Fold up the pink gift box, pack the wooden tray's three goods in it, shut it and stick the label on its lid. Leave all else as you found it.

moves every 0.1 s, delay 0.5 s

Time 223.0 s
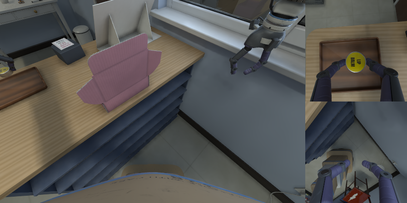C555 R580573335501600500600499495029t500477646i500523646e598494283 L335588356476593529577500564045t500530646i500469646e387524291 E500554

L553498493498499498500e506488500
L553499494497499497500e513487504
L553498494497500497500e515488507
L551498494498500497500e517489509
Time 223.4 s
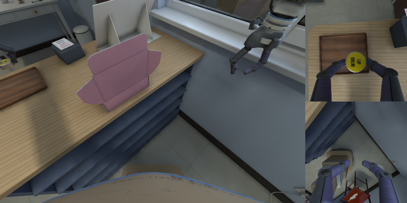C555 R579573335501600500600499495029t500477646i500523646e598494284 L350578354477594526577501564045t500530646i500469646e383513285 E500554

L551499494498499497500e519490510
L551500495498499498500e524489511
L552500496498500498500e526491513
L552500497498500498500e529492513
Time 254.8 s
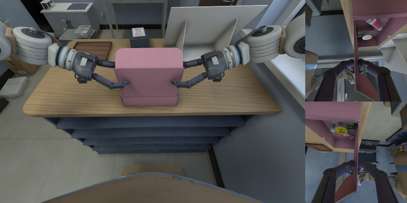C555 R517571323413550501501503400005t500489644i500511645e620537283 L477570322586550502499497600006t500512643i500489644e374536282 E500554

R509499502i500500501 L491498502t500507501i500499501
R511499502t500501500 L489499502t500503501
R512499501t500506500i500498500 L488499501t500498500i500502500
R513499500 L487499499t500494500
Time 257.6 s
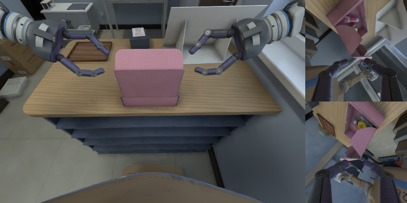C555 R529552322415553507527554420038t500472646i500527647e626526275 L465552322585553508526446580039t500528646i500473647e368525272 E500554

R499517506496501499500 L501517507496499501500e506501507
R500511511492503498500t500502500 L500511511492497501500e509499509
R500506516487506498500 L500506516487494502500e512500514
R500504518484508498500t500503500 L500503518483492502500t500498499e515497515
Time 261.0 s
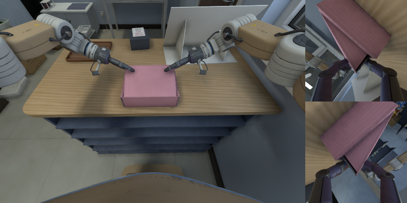C555 R517588355412546485478435427038t500473646i500528647e577539303 L475587354588546487477565572038t500528646i500473646e412538303 E500554

R500498499509498497500t500499500i500494499 L501497499509502502500i500502500
R500497500514497496500 L501496500513503504500
R500496500515497496500t500499500 L501496500515503505500
R500497501515498496500 L501497501515502504500i500499500
R500499502515498496500i500495499 L501499501515502504500t500501500
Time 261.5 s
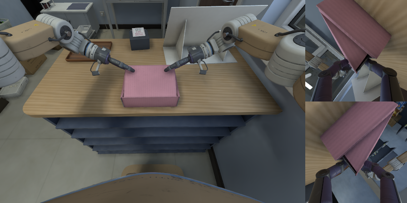C555 R517587355412546485478435427038t500473646i500528647e577539303 L475587354588546487477565573038t500528646i500473646e412538303 E500554

R500501501515498496500 L500501502515502504500
R500503501516499497500t500501500 L500502502515501504500
R500508502515500498500i500496499 L501508502514501503500
R500515503514500498500i500497499 L501515503513501503500
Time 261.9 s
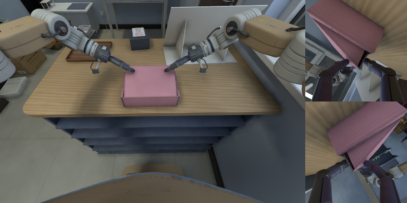C555 R516587356416553491478451416038t500472646i500526647e581537303 L476587355584553493477548585035t500526646i500475646e408537302 E500554

R500515503510500498500 L500515503510500502500
R500508501i500498500 L500508501
Ri500499500
Ri500499500
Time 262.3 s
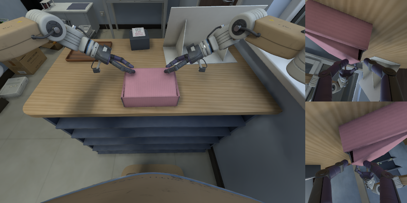C555 R516589358419558502478473406037t500472646i500525646e589537301 L476588357581558503477527593038t500527646i500473646e401537300 E500554

Ri500500501 L500499498
hold
Ri500501501
R505488497500501499500t500502500i500497500 L499497498
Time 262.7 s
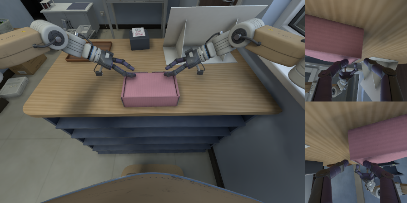C555 R516593359420559508478484404035t500473646i500525646e593541300 L476593359580559509477516596038t500527646i500473646e399540299 E500554

R514466496500503498500t500506499i500492498 L498495498i500499501
R525455495501510496500t500510497i500487496 L498492498
R534465493501520492500t500499500i500502500 L499491498
R538477494502528489500t500496501 L499491498i500501500
R538484495502530488500 L499492498
R537487495501530487500t500498501 L498492498
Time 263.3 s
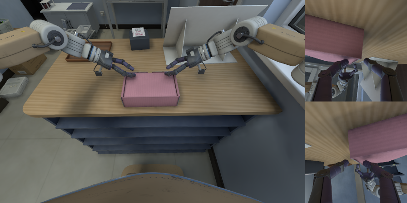C555 R518590359420560509477484404034t500474646i500524646e594540299 L475593358580559509477517596038t500527646i500473646e398540298 E500554

R536488495501530487500i500502501 L497492498
R536488496501531487500 L497492498
R536488496501531487500e489473504 L498492498
R535488497501531487500e481463506 L498492498
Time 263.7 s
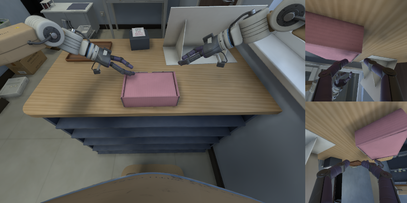C555 R533577358436568535445491417030t500475646i500522646e610534291 L474590358580559509477516596038t500527646i500473647e397539298 E500554

R535488497501531486500e472456507 L497492498
R536488497501531486500e464454507 L497492498
R536488498501531486500e456452504 L498492498
R537488498501532486500e448453502 L498492498
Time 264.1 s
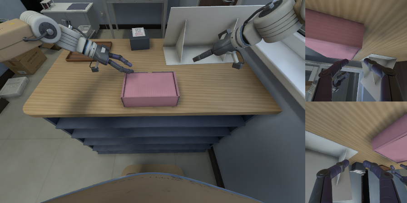C555 R550573357470576558414505449034t500474646i500525647e615527287 L474587358580559509477516596038t500527646i500473647e396537298 E500554

R538488498501532486500e442461501 L498493498
R539487498502533486500e439473503 L498492498
R540487498502533486500e438488506 L499492498
R530489499501525489500e451498506 L499493499
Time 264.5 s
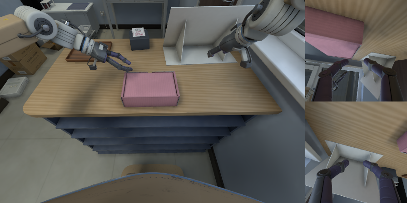C555 R567568356512576563403523491034t500474646i500525647e606510288 L473584358580559509477516596038t500527646i500473647e396536298 E500554

R514494499501512495500
hold
R501499498
hold
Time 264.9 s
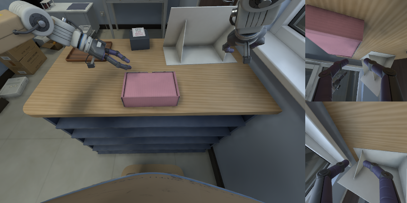C555 R584564356553569549416540536034t500474646i500525647e584494289 L472582358580559509477516596038t500527646i500473647e395534297 E500554

hold
hold
L501499499
hold
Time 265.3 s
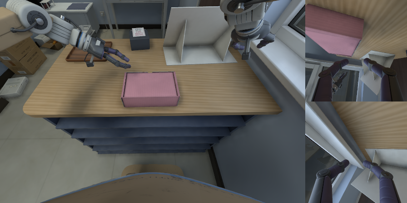C555 R590562355565564540425545549034t500474646i500525647e573493290 L472581358580559509477516596038t500527646i500473647e395534297 E500554

hold
hold
B500501500
L500498499 B499504498
B497508496
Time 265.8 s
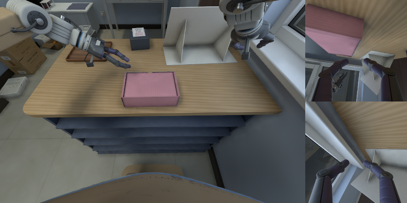C555 R590562356565564540425545549034t500474646i500525647e572493290 L472581358580559509477516596038t500527646i500473647e395534297 E500554

B495513493
B493518491
B492522488
B491526486
B490531484
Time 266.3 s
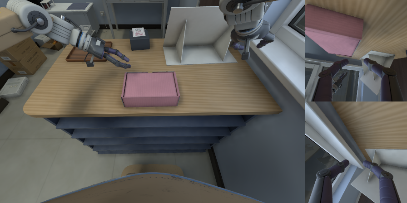C555 R590562356565564540425545549034t500474646i500525647e572493290 L471581358580559509477516596038t500527646i500473647e395533297 E500554

L500499498 B488535482
B487538481
B485541479
B484545477
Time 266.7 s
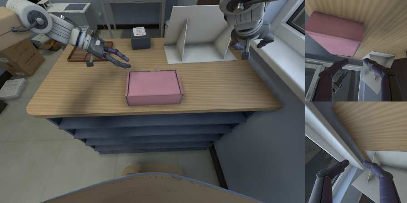C555 R590562356565564540425545549034t500474646i500525647e572493290 L471581358580559509477516596038t500527646i500473647e395533297 E500554

B483549474
B483551473
B482555472
B481558470
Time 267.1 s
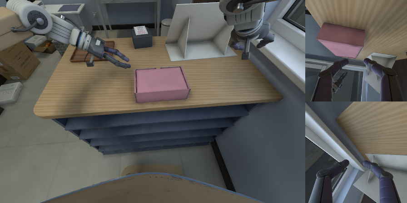C555 R590562356565564540425545549034t500474646i500525647e572493290 L471581358580559509477516596038t500527646i500473647e395533297 E500554

B480559469
B479562468
B479563468
B478565467
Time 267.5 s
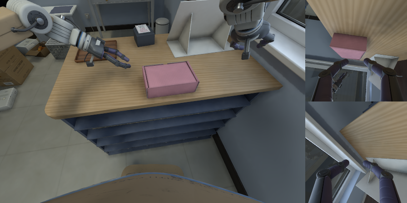C555 R590562356565564540425545549034t500474646i500525647e572493290 L471581358580559509477516596038t500527646i500473647e395533297 E500554

B478566466
B478566466
B478567465
B478567465
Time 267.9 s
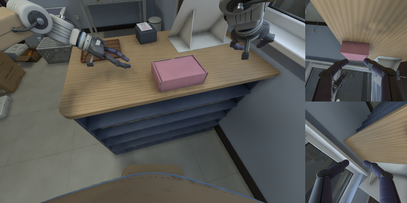C555 R590562356565564540425545549034t500474646i500525647e572493290 L471581358580559509477516596038t500527646i500473647e395533297 E500554

B478566466
B478567465
B478566466
B479563467
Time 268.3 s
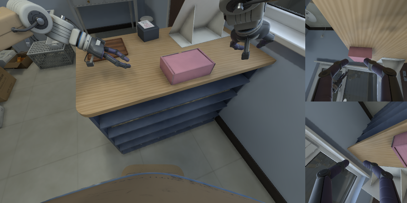C555 R590562356565564540425545549034t500474646i500525647e572493290 L471581358580559509477516596038t500527646i500473647e395533297 E500554

B480562468
B480561469
B480558470
B481556471
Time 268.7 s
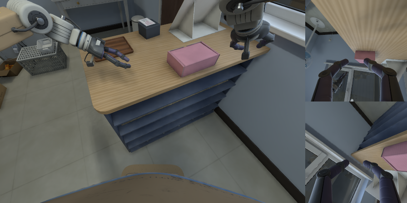C555 R590562356565564540425545549034t500474646i500525647e572493290 L471581358580559509477516596038t500527646i500473647e395533297 E500554

B482555472
B483550474
B483548475
B485544477
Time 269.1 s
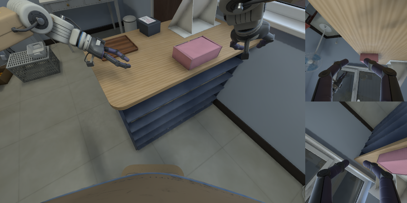C555 R590562356565564540425545549034t500474646i500525647e572493290 L472581359580559509477516596038t500527646i500473647e396533297 E500554

R502499498 B486541478
B487537480
B488534483
B490530485
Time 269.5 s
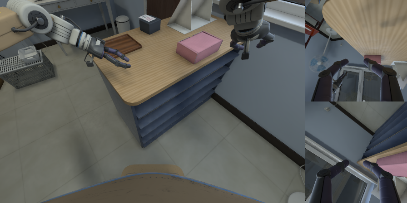C555 R590562356565564540425545549034t500474646i500525647e572493290 L472581359580559509477516596038t500527646i500473647e396533297 E500554

B492524487
B493520489
B494516492
B496512494
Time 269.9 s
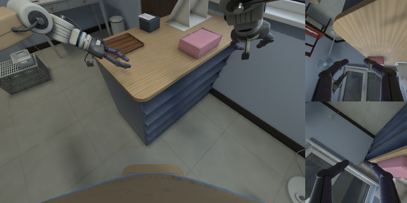C555 R590562356565564540425545549034t500474646i500525647e573493290 L472581359580559509477516596038t500527646i500473647e396533297 E500554

B498507497
hold
hold
hold
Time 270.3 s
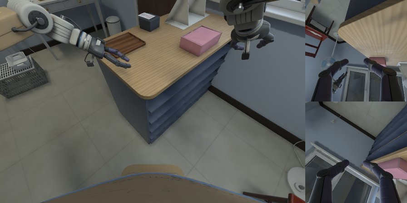C555 R590562356565564540425545549034t500474646i500525647e573493290 L472581359580559509477517596038t500527646i500473647e396533297 E500554

hold
hold
hold
hold
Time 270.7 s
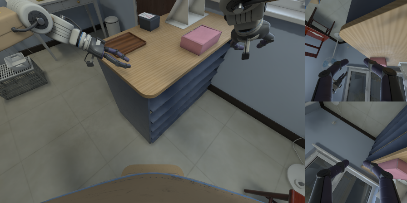C555 R590561356565564540425545549034t500474646i500525647e573493290 L472581359580559509477516596038t500527646i500473647e396533298 E500554

hold
B502502500
B504505500
B507508499
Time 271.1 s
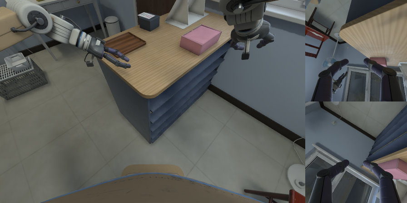C555 R590562356565564540425545549034t500474646i500525647e572493290 L471581358580559509477516596038t500527646i500473647e395533297 E500554

B510511499
B512514499
B515517499
B518520499
B521524499
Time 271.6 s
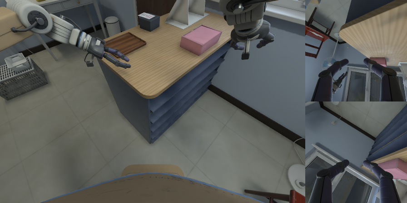C555 R590562356565564540425545549034t500474646i500525647e572493290 L471581359580559509477516596038t500527646i500473647e395533298 E500554

B523527498
B524528498
B527531498
B529533498
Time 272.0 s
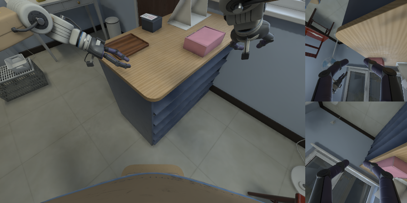C555 R590562356565564540425545549034t500474646i500525647e572493290 L471581359580559509477516596038t500527646i500473647e396533298 E500554

B532536498
B534539498
B536540498
B538543497
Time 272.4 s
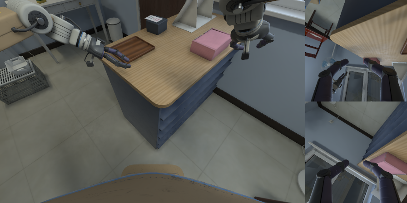C555 R590562356565564540425545549034t500474646i500525647e572493290 L471581359580559509477516596038t500527646i500473647e395533297 E500554

B539545497
B541547497
B541547497
B543549497
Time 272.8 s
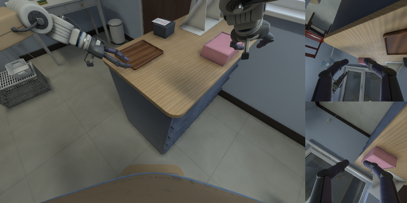C555 R590562356565564540425545549034t500474646i500525647e572493290 L471581359580559509477516596038t500527646i500473647e396533297 E500554

B544549497
B545551497
B545551497
B546552497
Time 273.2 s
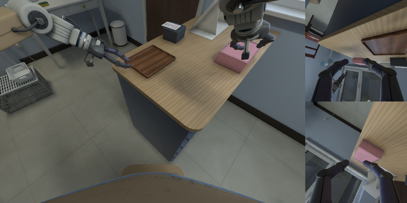C555 R590562356565564540425545549034t500474646i500525647e572493290 L471581358580559509477516596038t500527646i500473647e396533297 E500554

B546552496
B545552496
B546552497
B546552497
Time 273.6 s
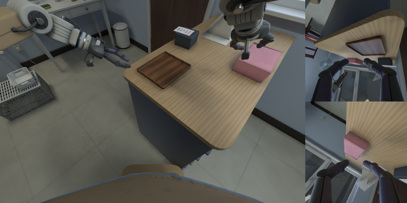C555 R590562356565564540425545549034t500474646i500525647e572493290 L471581358580559509477516596038t500527646i500473647e395533297 E500554

B546552497
B544551497
B545551497
B543550497
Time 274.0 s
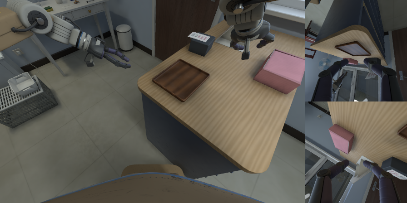C555 R590562356565564540425545549034t500474646i500525647e572493290 L472581358580559509477516596038t500527646i500473647e396533297 E500554

B543549497
B540546497
B539544497
B537542497
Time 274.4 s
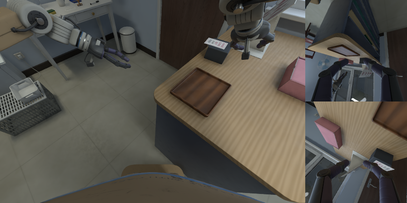C555 R590562355565564540425545549034t500474646i500525647e572493290 L471581358580559509477516596038t500527646i500473647e395533297 E500554

B536541497
B535539498
B532537498
B530534498
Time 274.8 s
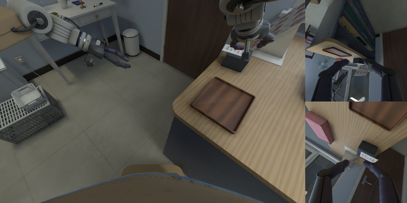C555 R590562355565564540426545549034t500474646i500525647e573493290 L472581358580559509477517596038t500527646i500473647e396533297 E500554

B528531498
B526529498
B523527498
B520524498
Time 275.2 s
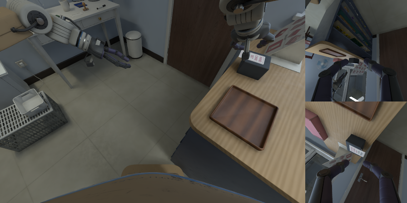C555 R590561355565564540425545549034t500474646i500525647e572493290 L472581358580559509477516596038t500527646i500473647e396533297 E500554

B518521499
B516518499
B513515499
B510512499
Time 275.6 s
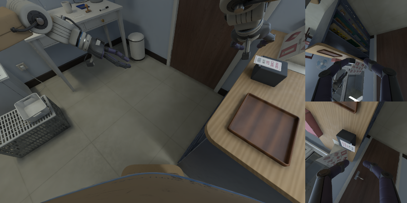C555 R590561355565564540425545549034t500474646i500525647e572493290 L472581358580559509477516596038t500527646i500473647e395533297 E500554

B508509500
B505505500
hold
hold
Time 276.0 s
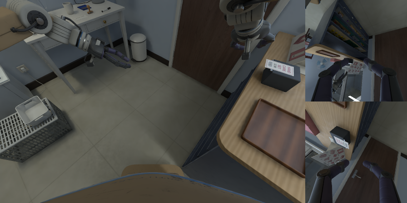C555 R590561355565564540426545549034t500474646i500525647e573493290 L472581358580559509477516596038t500527646i500473647e396533297 E500554

hold
hold
hold
E494497
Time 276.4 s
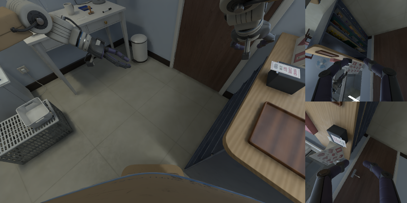C555 R590561355565564540426545549034t500474646i500525647e573493290 L472581358580559509477516596038t500527646i500473647e396533297 E500554

E474489
E443477
E410464
E381452
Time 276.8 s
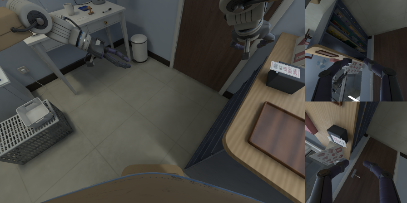C555 R590561356565564540425545549034t500474646i500525647e572493290 L471581358580559509477516596038t500527646i500473647e395533297 E500554

E362445
E359444
E368447
E390456
